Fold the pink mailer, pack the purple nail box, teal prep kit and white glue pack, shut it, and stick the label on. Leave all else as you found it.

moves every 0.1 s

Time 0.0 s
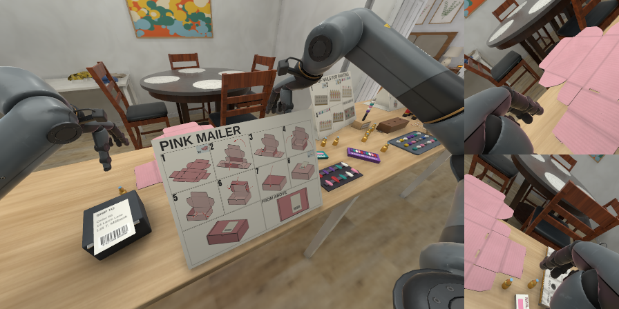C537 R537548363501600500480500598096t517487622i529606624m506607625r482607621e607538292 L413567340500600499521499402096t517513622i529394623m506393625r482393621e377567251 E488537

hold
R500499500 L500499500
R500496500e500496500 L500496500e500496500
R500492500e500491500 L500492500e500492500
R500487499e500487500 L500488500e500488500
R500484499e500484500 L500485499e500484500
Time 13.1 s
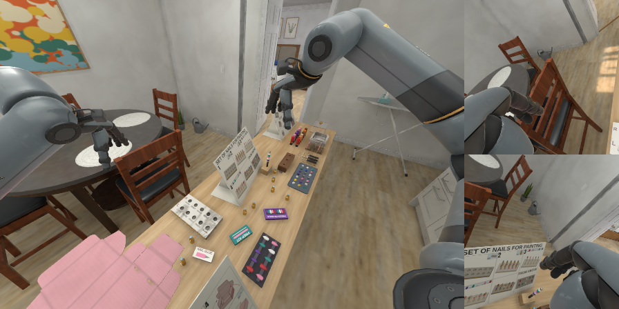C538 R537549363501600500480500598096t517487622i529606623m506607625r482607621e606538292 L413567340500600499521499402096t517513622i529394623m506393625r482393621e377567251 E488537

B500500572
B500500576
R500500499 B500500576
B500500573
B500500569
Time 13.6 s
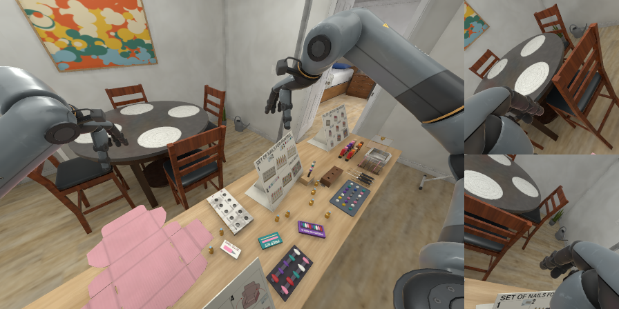C538 R537548363501600500480500598096t517487622i529606623m506607625r482607621e606538292 L412567340500600499521499402096t517513622i529394623m506393625r482393621e377567250 E488537

B500500561
B500500550
B500500538
R503500500 L503499500 B500500526
R504500500 B500500513
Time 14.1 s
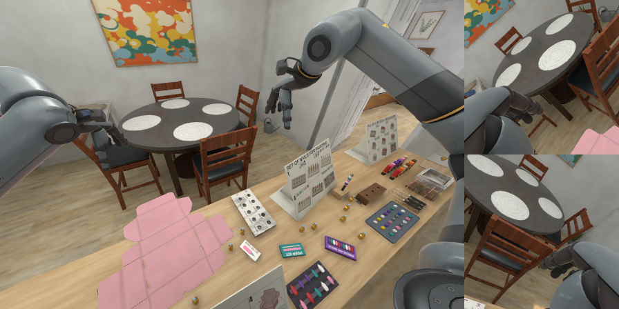C537 R537548363501600500480500598096t517487622i529606623m506607625r482607621e607538292 L413567340500600499521499402096t517513622i529394623m506393625r482393621e377567251 E488537

L503500501 B501500509
R502500500 B502500519
R500500500 L500500500 B503500538
B504500555
R494499500 L494501499 B505500564
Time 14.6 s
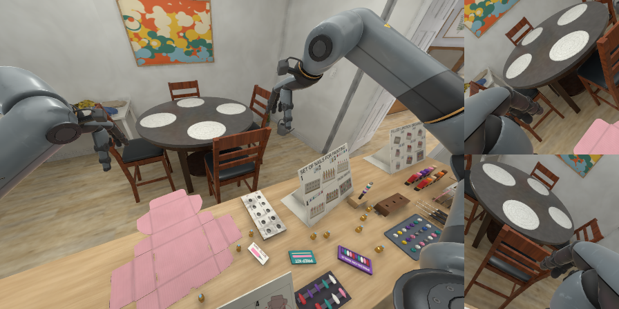C538 R537549363500600500480500598096t517487622i529606623m506607625r482607621e605538292 L413567340500600499521499402096t517513622i529394623m506393625r482393621e376567251 E488537

R494499500 B505500566
B505500561
B504500551
R504500499 B503500536
R504500499 L504499499 B502500518
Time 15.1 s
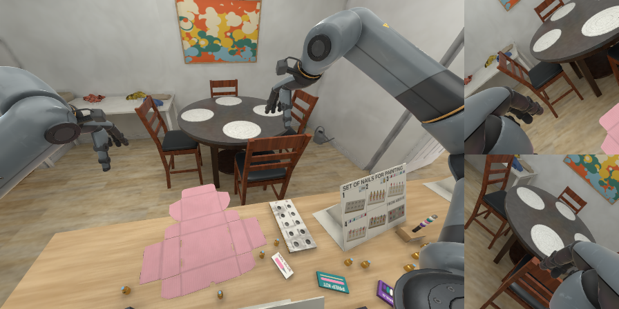C538 R537548363501600500480500598096t517487622i529606623m506607625r482607621e607538292 L413567340500600499521499402096t517513622i529394623m506393625r482393621e377567251 E488537

R503500499 L503499500
R503500500 L502500501
hold
L501500500
hold
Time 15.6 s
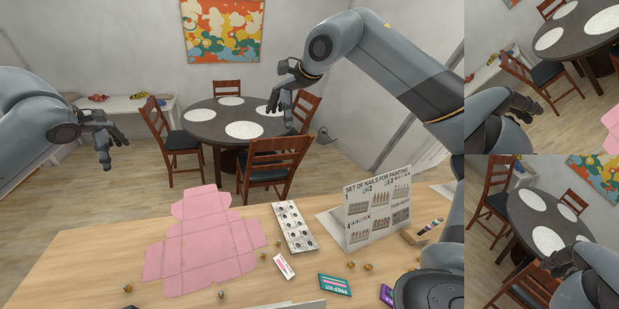C538 R537548363501600500480500598096t517487622i529606623m506607625r482607621e606538292 L413567340500600499521499402096t517513622i529394623m506393625r482393621e377567251 E488537

hold
hold
hold
hold
E508512
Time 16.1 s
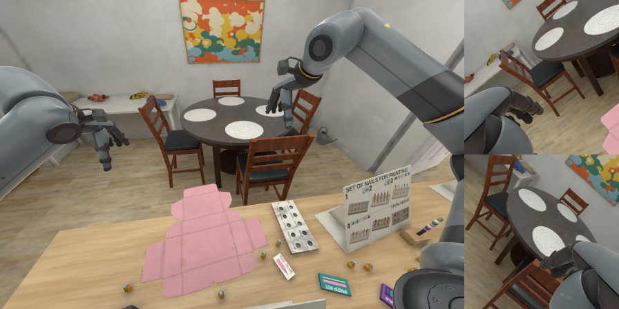C537 R537548363501600500480500598096t517487622i529606623m506607625r482607621e607538292 L413567340500600499521499402096t517513622i529394623m506393625r482393621e377567251 E488537

E525535
E542559
E548567
E538553
hold
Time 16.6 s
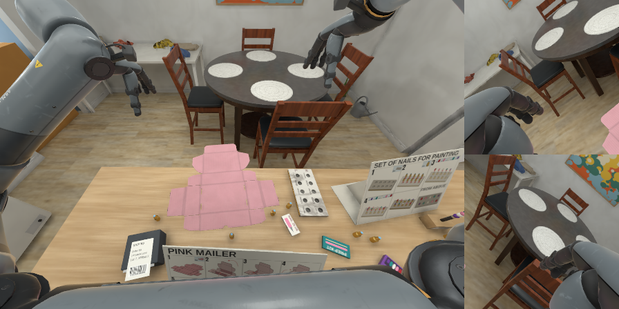C552 R561543358501600500497500600096t517487622i529606623m506607625r482607621e617533275 L435561357500600499504499400096t517513622i529394623m506393625r482393621e384561276 E498552

hold
hold
hold
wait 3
L501499500
L503498503502501500500
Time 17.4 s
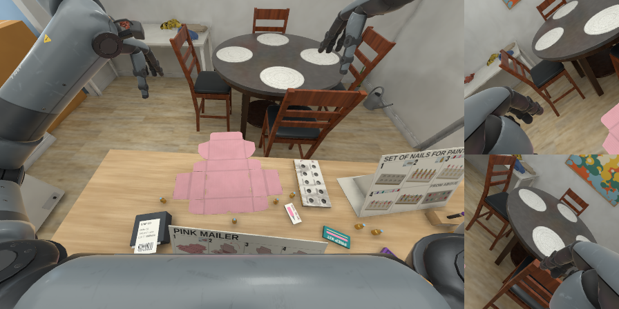C555 R565542356501600500501500600096t517487622i529606623m506607625r482607621e618532272 L439560360500600499500499400096t517513622i529394623m506393625r482393621e385560280 E500554

L505497507504501500500e499497500
L509495512507502500500e499493501
L513492516510503499500e499491501
L516489518512505499500e499490501
L519487520514506500500e499487502
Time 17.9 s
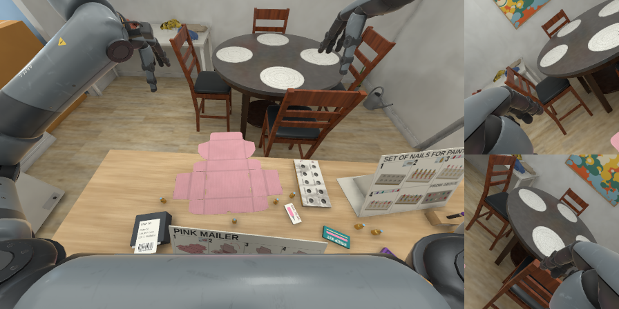C555 R565542356501600500501500600096t517487622i529606623m506607625r482607621e618532272 L445557368501599514495514401096t517513622i529394623m506393625r482393621e385557281 E500554

L523485522517508500500e499486502
L525484522519510499500e498483500
L527482520519512500500e498483499
L529481516520514500500e498483499
L532482512520517501500e497481497
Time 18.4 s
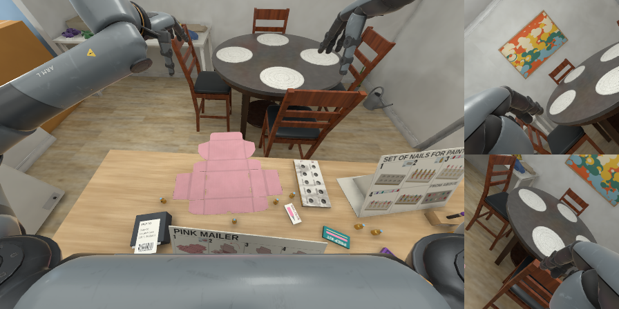C555 R565542356501600500501500600096t517487622i529606623m506607625r482607621e618532272 L459548380506589545476545414096t517513622i529394623m506393625r482393621e385548282 E500554

L532485507520519502500e497480495
L532487502519521502500e497479494
L532493496517523502500e498480494
L531499489514524503500e498482494
L529509483511525504500e499482494
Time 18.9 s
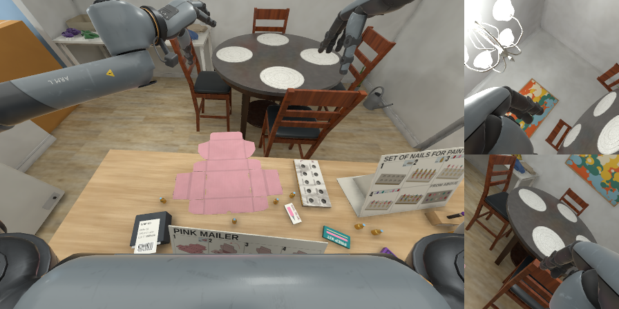C555 R565542356501600500501500600096t517487622i529606623m506607625r482607621e618532272 L477542381524572566445566448096t517513622i529394623m506393625r482393621e383537280 E500554

L527521477507526506500e500482495
L521535472501526508500e500484495
L513545467495525511500e500486496
L502554463491523514500e501485495
L492558460487521516500e500487494
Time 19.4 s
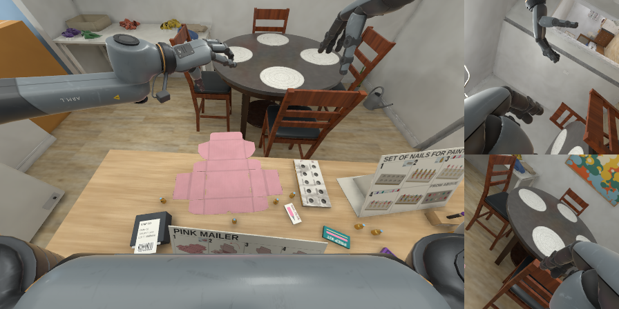C555 R565542356501600500501500600096t517487622i529606623m506607625r482607621e618532272 L487562364538577551418553480096t517513622i529394623m506393625r482393621e383528277 E500554

L482559459484519517500e499490494
L473558460483515519500
L468553462483512519500
L465545466483509518500
L465537469484507516500
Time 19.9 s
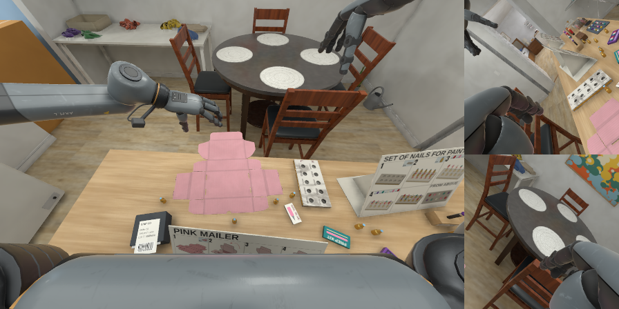C555 R565542356501600500501500600096t517487622i529606623m506607625r482607621e618532272 L472591343518597517402520493096t517513622i529394623m506393625r482393621e383523274 E500554

L469529474487505514500
L474522480490503512500
L481515486493502509500
L489508492495501505500
L496503497
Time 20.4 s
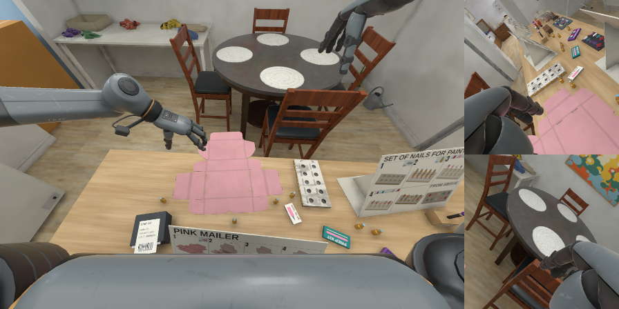C555 R565542356501600500501500600096t517487622i529606623m506607625r482607621e618532272 L459602332501600500400501497096t517513622i529394623m506393625r482393621e383522272 E500554

hold
L500500500500500501500
hold
hold
hold
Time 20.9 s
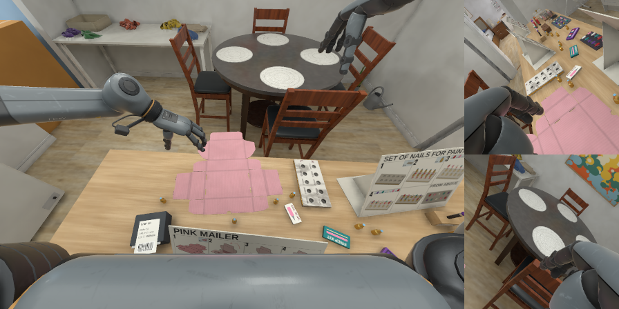C555 R565542356501600500501500600096t517487622i529606623m506607625r482607621e618532272 L459602332500600500400500497096t517513622i529394623m506393625r482393621e383522272 E500554

R498501500499502502500
R496503500499504504500
R494505500498505506500e500500500
R492506501497507508500e500499500
R490507501496509510500e499498501
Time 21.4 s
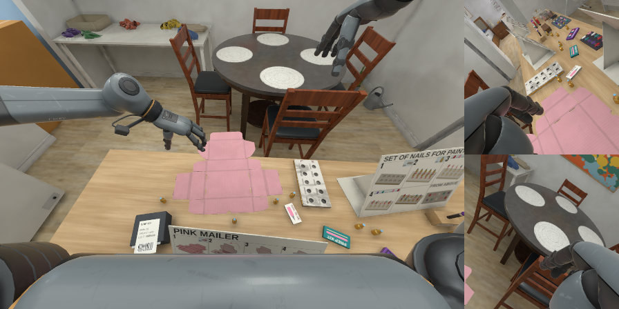C555 R562544357490599497510505599096t517487622i529606623m506607625r482607621e618532272 L459602332500600500400500497096t517513622i529394623m506393625r482393621e383522272 E500554

R488509501495511512500e499499502
R487509501494513513500e499499502
R486511501493515515500e499500502
R485512501492517516500e499500502
R485512502491519517500e499499502
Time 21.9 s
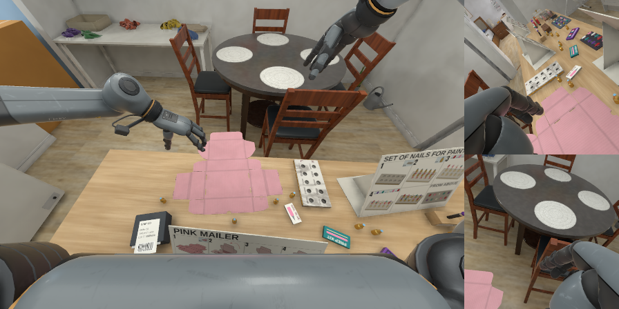C555 R553550357462592491534523591096t517487622i529606623m506607625r482607621e617531274 L459602332500600500400500497096t517513622i529394623m506393625r482393621e383522272 E500554

R485512502490521518500e499500502
R485514503488524519500e498499503
R486515503486527519500e498498503
R487514503485528518500e498498503
R488516503484530518500e498499503
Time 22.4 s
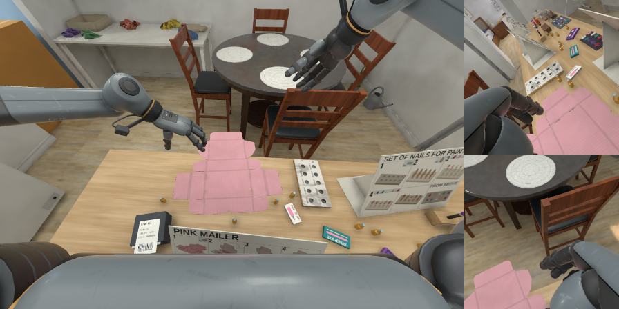C555 R544557359430571498557558558096t517487622i529606623m506607625r482607621e616530275 L459602332500600500400500497096t517513622i529394623m506393625r482393621e383522272 E500554

R490517504483532518500e498499503
R492518504481534518500e498498503
R494519504480536517500e498498503
R496519503478537515500e497498504
R498521503477538514500e497498504
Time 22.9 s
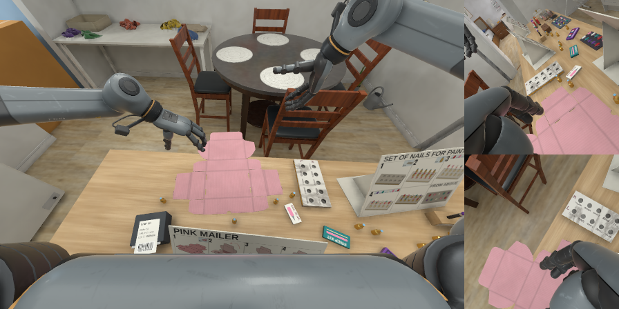C555 R540566362419551528551586492096t517487622i529606623m506607625r482607621e615530277 L459602332500600500400500497096t517513622i529394623m506393625r482393621e383522272 E500554

R500522502476539513500e498499503
R503522500476539512500e498497502
R505523499475540511500e498497502
R506523497474540509500e498497502
R506523496474540508500e498497502
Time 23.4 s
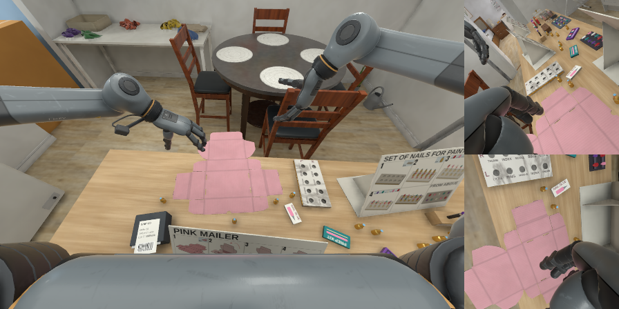C555 R543579363442557558503573431096t517487622i529606623m506607625r482607621e613528279 L459602332500600500400500497096t517513622i529394623m506393625r482393621e383522272 E500554

R506523495474539507500e498497502
R507522493474538506500e498498502
R507520492475537505500e498498502
R507518492475536504500e499498501
R507517491476535504500e498498502
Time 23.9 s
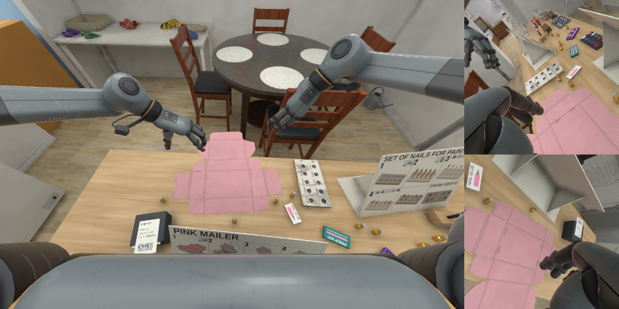C555 R548591359477581554442534426096t517487622i529606623m506607625r482607621e612527280 L459602332500600500400500497096t517513622i529394623m506393625r482393621e383522272 E500554

R507516491477533503500e499498501
R506513492478531502500e499498501
R505512492480529502500e499497500
R504511493481527502500e499498500
R504508494483524502500e499498501
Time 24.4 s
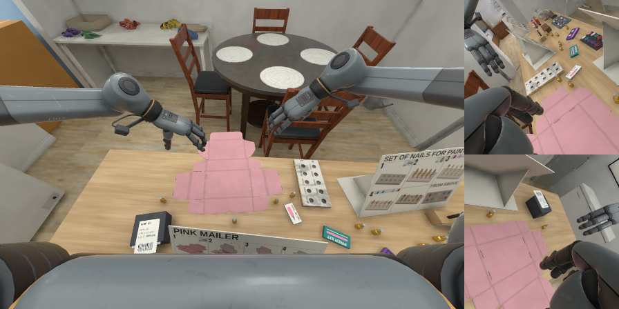C555 R551598353497596526408507461096t517487622i529606623m506607625r482607621e612526280 L459602332500600500400500497096t517513622i529394623m506393625r482393621e383522272 E500554

R503507494485522501500e499498501
R503506495486519501500e499499501
R502505496488516501500e499499501
R502504497491513501500
R502503498493511500500
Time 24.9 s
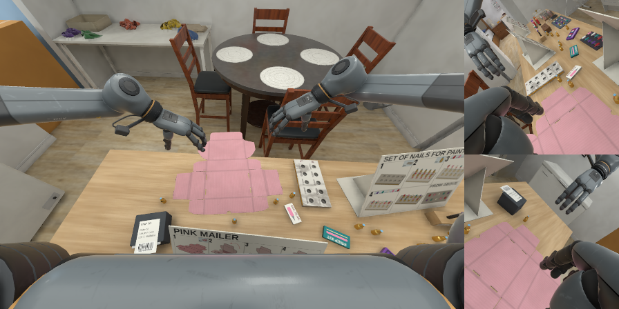C555 R553602350500600504400500491096t517487622i529606623m506607625r482607621e611525280 L459602332500600500400500497096t517513622i529394623m506393625r482393621e383522272 E500554

R501502498494508500500
R500501499497504500500
R500501499499502500500
hold
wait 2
Rm500497500
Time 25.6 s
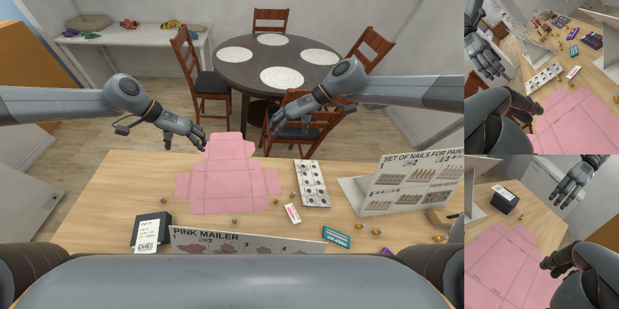C555 R553602350500600500400500497096t517487622i529606623m506607625r482607621e612525280 L459602332500600500400500497096t517513622i529394623m506393625r482393621e383522273 E500554

Rm500480498r501487502
Rm500453484r503461495
Ri500499500m500445461r505440469
Rm500462456r503450451
Rm500485469r501477456
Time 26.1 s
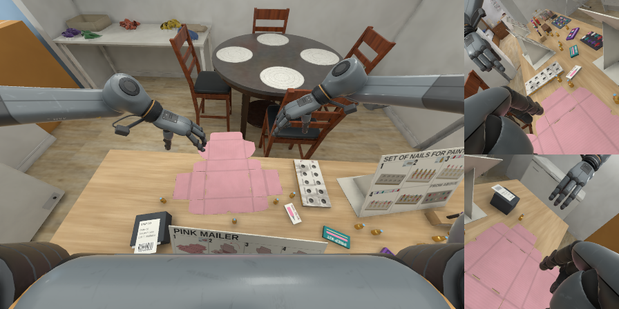C555 R553602350500600500400500497072t517487622i529605624m506547588r487545592e612525280 L459602332500600500400500497096t517513622i529394623m506393625r482393621e383522272 E500554

Rr500495476
Rm500499496r500500492
Rt500501500i500497501r500500496
R496513503500501501500t500506502i499488502r500500498 L507512500
R490532506500502502500t500512502i499484499 L516528500
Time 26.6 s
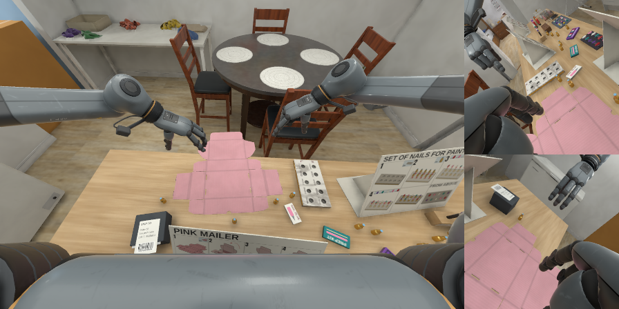C555 R553604351499600500400499498067t517488622i528600625m506544575r487540567e611526282 L460604332500600500400500497096t517513622i529394623m506393625r482393621e383523274 E500554

R487543509500503502500t500514502i499487497 L521539501500499500500
R486545511500504502500t500510499i499490490 L522541503e513512526
R486545509500504502500t500508494i499489486 L523541502
R486545508501504502500t500509488i499489488 L523539500
R486543508501504502500t500511485i500497494 L522539499
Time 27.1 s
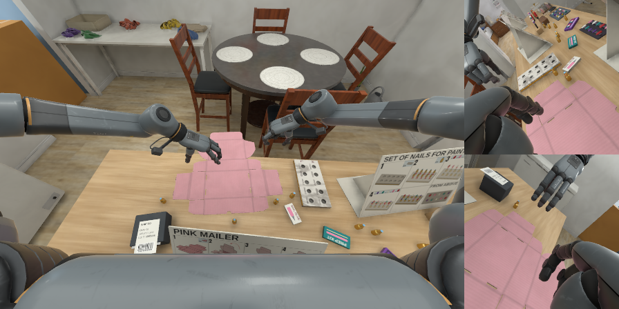C555 R545628355496600500400496504036t517508619i527577610m506544575r487540567e606539290 L472626332500600499400500496096t517513622i529394623m506393625r482393621e391531288 E500554

R486544508501503502500t500510489i500497499 L522539500
R486544509501503502500t500503500i500496499m500500499e485530513 L522539501
R485545509501504502500t500497502i500499500 L522540501500499500500
R485544509501504502500t500501499i500499500 L522540501
R486543508501504502500t501506497i500495499m500500499r500500498 L522539500
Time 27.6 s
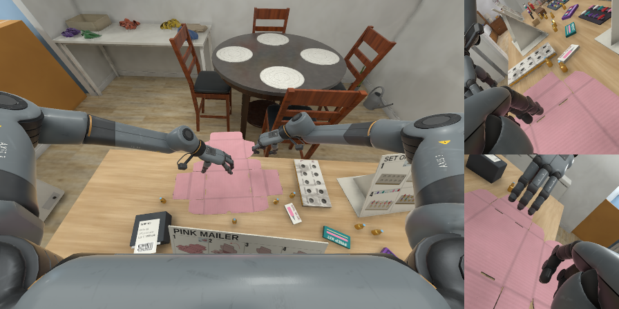C555 R537652360492600500401492510028t517514611i526574609m506544574r487540567e598557297 L484647333499600499400499496096t517513622i529394623m506393625r482393621e401545299 E500554

R491530505t501513496i499488496m500500497r500500497 L515527499
R496513502501501501500t500499498i500502500m500500501r500500501 L506511499
Rt499499499i500505502r500500502
Rt499496500i500507502 L500499499501500499500
hold
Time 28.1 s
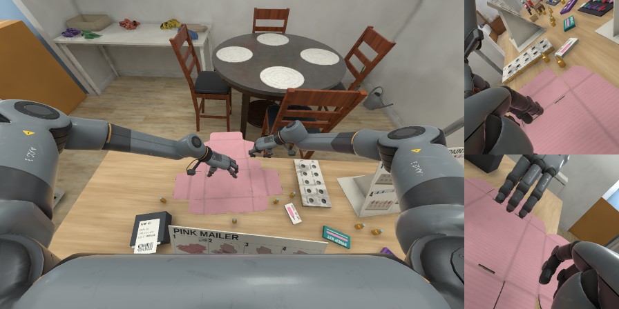C555 R534660362490600501401490512022t517519607i526573609m506544575r487540567e594564298 L488654333500600500400500496096t517513622i529394623m506393625r482393621e404551301 E500554

hold
hold
hold
R501513498 L500515499
R503527496 L500530498
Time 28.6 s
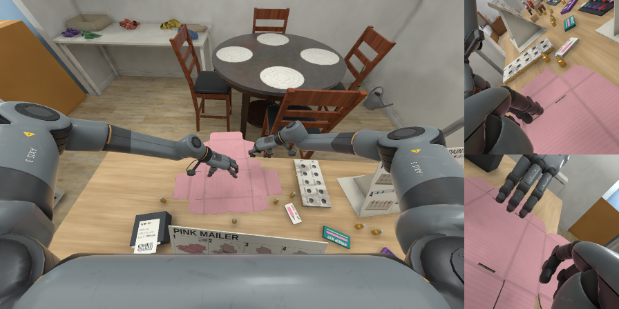C555 R535662361490600502401490512023t517519607i526574609m506544575r487540567e594565298 L488657333500600500400500496096t517513622i529394623m506393625r482393621e405553301 E500554

R504535496 L500537498
R504532497500500500500 L500534500500499500500
R502524497 L500527500
R500515499 L500520499
R499510500 L500516499
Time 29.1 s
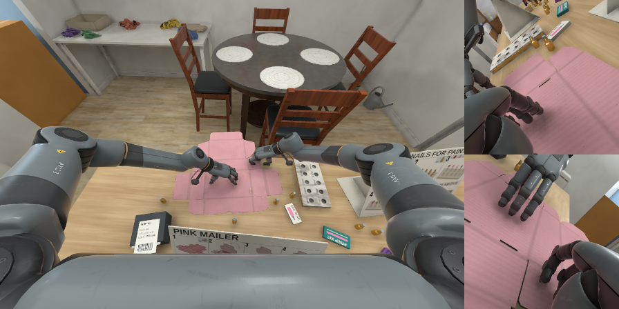C555 R536676360490600501401490512023t517519607i526574609m506544575r487540567e588576296 L488673332500600499400500495096t517513622i529394623m506393625r482393621e408567300 E500554

R500510499 L499515500
R500508499 L498513500
hold
hold
Rt502499502 Lm500499502
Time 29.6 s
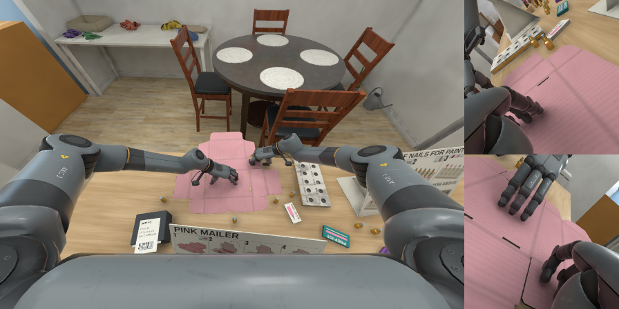C555 R536678361491600502401491512023t516519606i526574609m506544575r487540567e587578298 L488674333502600501400502495096t517514622i529394623m506394623r482393621e408570300 E500554

R499506500
R499503500t501498503
R499500500
R496500500t502498502 Lm500498502
R493501500 Lt500498501
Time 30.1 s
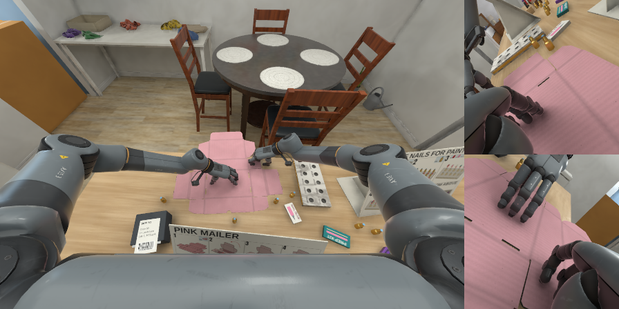C555 R536677360491600501401491512024t517518609i526574609m506544575r487540567e588577298 L489674333503600501400503495096t517514622i529394623m506394624r482393621e407570299 E500554

R492502501 L499512500
R492502502
Lm500497501
R497501501t499501499
R497497501t499502499 L498512500t501498501m500496501
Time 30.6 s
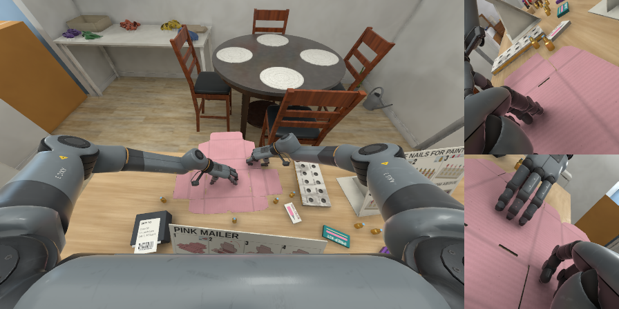C555 R533677360491600502401491512026t518516609i526574609m506544575r487540567e587577298 L488674333503600501400503495096t517514622i529394623m506394625r482393621e407570299 E500554

R496492502
R496488502t500503498
R495487502t500504498 L499512500499500504500m500495500
R494487502
R492487502t500505498 Lt500498501
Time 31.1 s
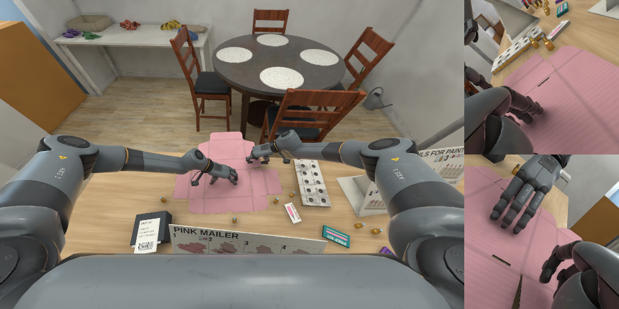C555 R532671360491600502401491512026t518516608i526574609m506544575r487540567e590572299 L488674333503600501400503495096t517513622i529394623m506394625r482393621e407570299 E500554

R490487502
R488488502t500505498 Lm500495500
R491494502t499505498
R495499502t499505499 Lm500494500
hold
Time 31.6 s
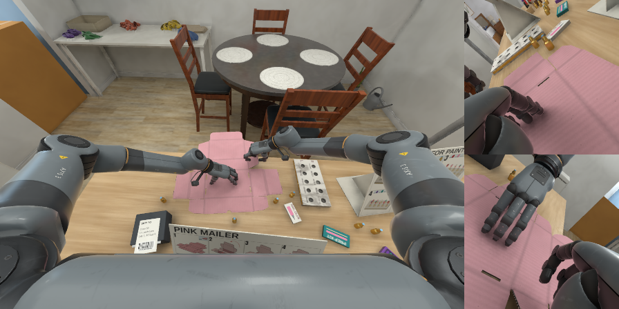C554 R529665360491600502401491512023t518519606i526574609m506544575r487540567e591568300 L488674333503600501400503495096t517513622i529394623m506393624r482393621e407570299 E500554

hold
R493499502
R489495502t499503501 L499512500t500497501
R487495502
R489496503
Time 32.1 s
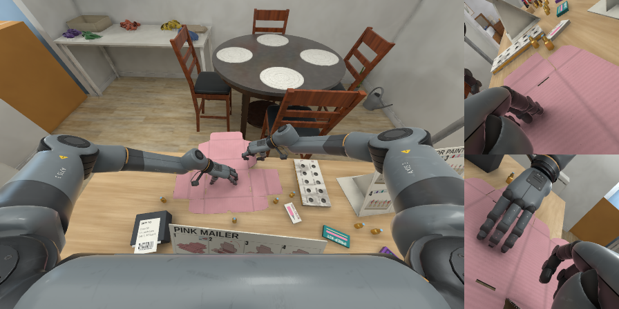C554 R526663360491600502401491512023t517520606i526574609m506544575r487540567e591566301 L488674333503600501400503495096t517513622i529394623m506393624r482393621e407570299 E500554

R501497506500499503500t499502501
R515500508500499505500t499501501
R528514508500500508500t500499501 L500512500t501499500
R531528505501501509500t501498500
R521533503501501508500t501498500
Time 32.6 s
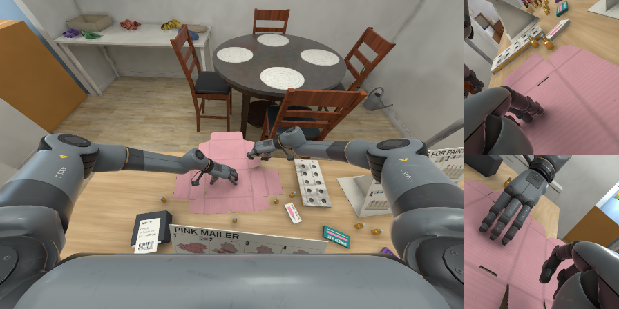C555 R534667362481598502403481512022t517520608i526574609m506544575r487540567e592574296 L488674333503600501400503495096t517513622i529394623m506393624r482393621e407570299 E500554

R506528503501500507500 L500512500
R489517502t500499500
R480506501500500501500
R481493501
R484485501
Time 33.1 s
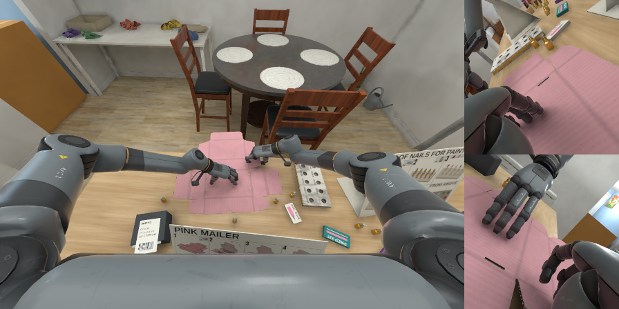C555 R529673361474597503404474511023t517519608i526574609m506544575r487540567e588581295 L489674333503600501400503495096t517513621i529394623m506393624r482393621e408570299 E500554

R484483501 Lt500497501
R480486501e502487506
R476490501e497490507 L499512500t500496501
R475494501
R475498500 Lt500495501
